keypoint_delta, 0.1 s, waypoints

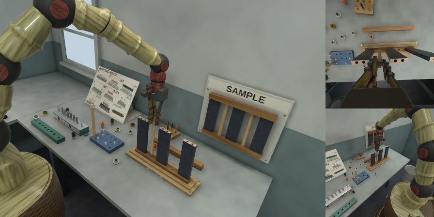R 8 545 871, 0 100 0, 79 0 -62, 14. Base. Camera 812, 4 48 88, 100 -9 0

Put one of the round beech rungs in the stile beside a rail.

R501502500510500492487500509 B500500500
